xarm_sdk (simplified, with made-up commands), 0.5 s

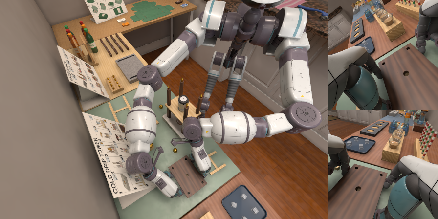R 905 -154 25, -31 25 -92, 63 78 1, 38, tips 20 18 154, 21 98 155, 9 55 93. L 797 -68 23, 2 0 -100, -62 -78 -1, 38, tips 20 -18 153, 21 -98 155, 8 -54 93. Base. Camera 1050 -130 861, -53 -22 -82, -33 94 -4
right.set_servo_cartesian([905.3, -153.7, 24.6, 179.6, -23.5, 141.3])
right.set_gripper_position(272)
right.move_thumb(19.7, 17.9, 153.5)
right.move_index(20.9, 98.3, 154.8)
right.move_middle(8.7, 54.5, 93.0)
left.set_servo_cartesian([797.4, -67.6, 23.3, -179.2, -0.9, -38.7])
left.set_gripper_position(273)
left.move_thumb(19.7, -17.7, 153.2)
left.move_index(20.8, -98.5, 155.1)
left.move_middle(8.3, -54.3, 92.8)
base.move(0.0, 0.0, 0.0)

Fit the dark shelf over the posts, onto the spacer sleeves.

right.set_servo_cartesian([887.3, -141.3, 109.8, 179.6, -23.7, 141.6])
right.set_gripper_position(273)
right.move_thumb(25.6, 18.0, 153.5)
right.move_index(21.9, 98.1, 154.5)
right.move_middle(8.7, 54.5, 93.1)
left.set_servo_cartesian([782.9, -60.9, 110.0, -179.3, -1.0, -38.9])
left.set_gripper_position(279)
left.move_thumb(26.2, -16.8, 153.1)
left.move_index(22.7, -97.5, 154.2)
left.move_middle(8.3, -53.6, 93.0)
base.move(0.0, 0.1, 0.0)
